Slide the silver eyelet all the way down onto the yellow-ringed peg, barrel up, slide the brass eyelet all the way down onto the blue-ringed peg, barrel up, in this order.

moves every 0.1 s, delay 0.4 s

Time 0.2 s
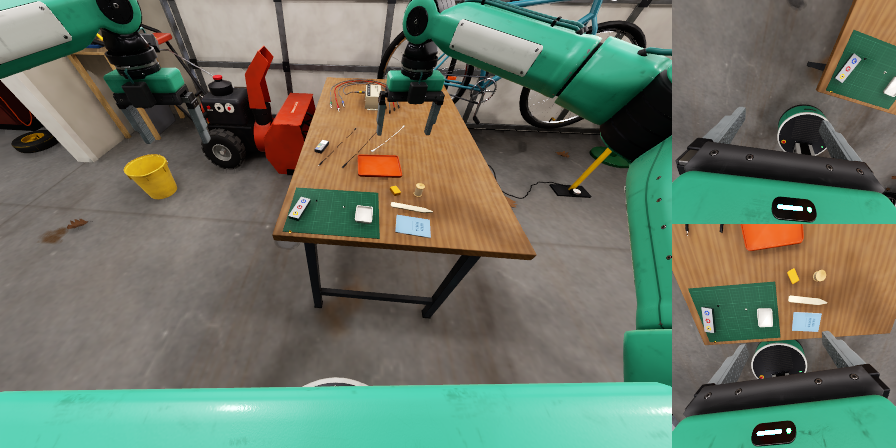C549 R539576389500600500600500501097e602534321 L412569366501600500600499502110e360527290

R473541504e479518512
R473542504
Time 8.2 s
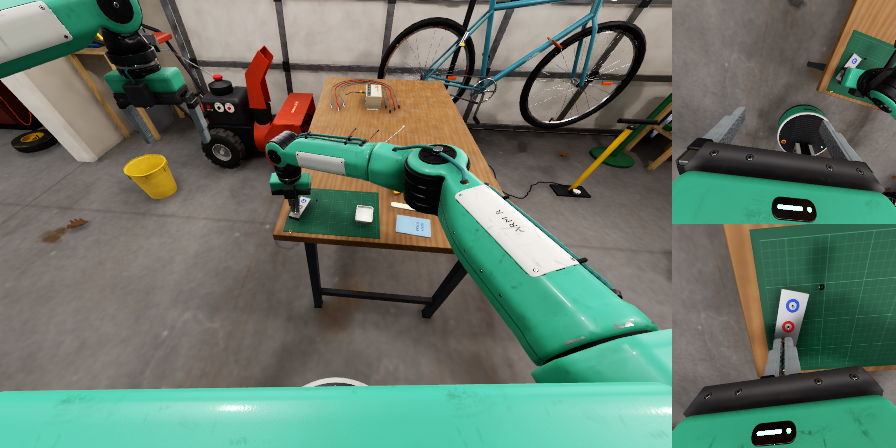C549 R465639383500600500600500501003e541567331 L413569366501600500600499501110e361527290

hold
R501500499500500500516
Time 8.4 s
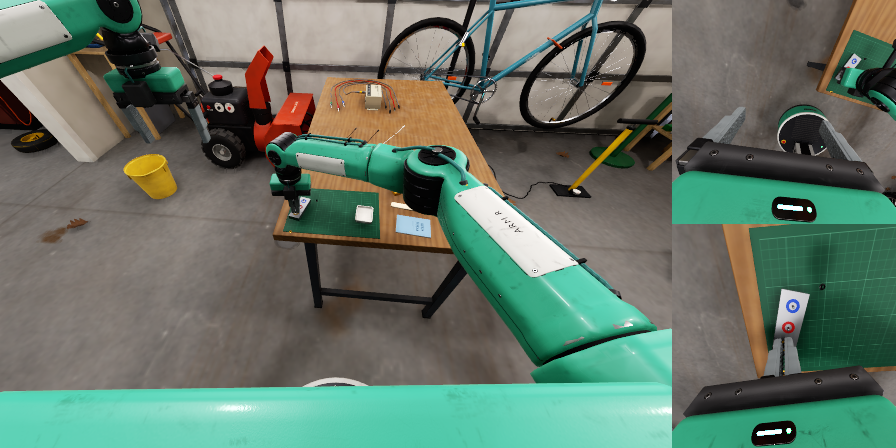C549 R465640383500600500600500501003e541567331 L413569366501600500600499501110e361527290

hold
hold
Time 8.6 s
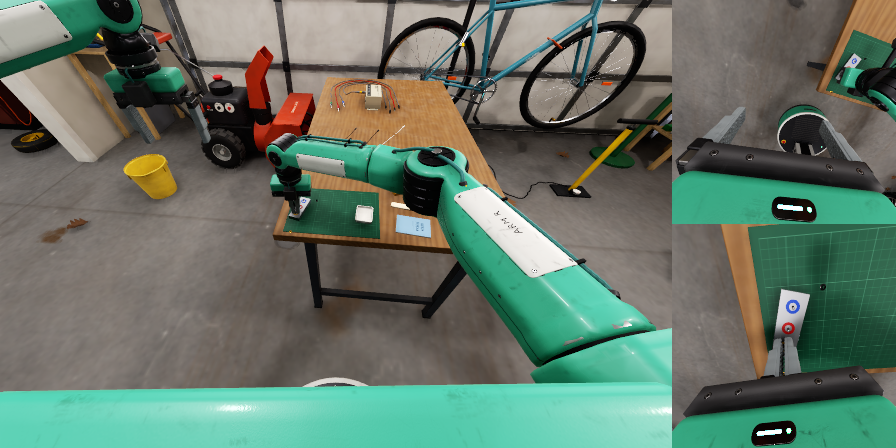C549 R465640383500600500600500501003e541568331 L413569366501600500600499501110e361527290

hold
hold
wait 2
